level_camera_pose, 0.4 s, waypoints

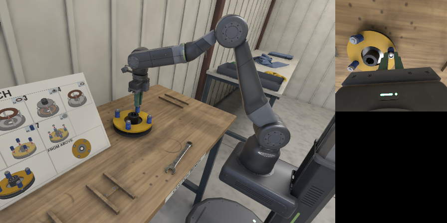R -83 447 838, 0 100 0, 41 0 91, 16. Base. Camera 536, 7 49 87, 99 -13 0
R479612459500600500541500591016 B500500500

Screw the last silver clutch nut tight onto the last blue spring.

R479612459500600500595500532000
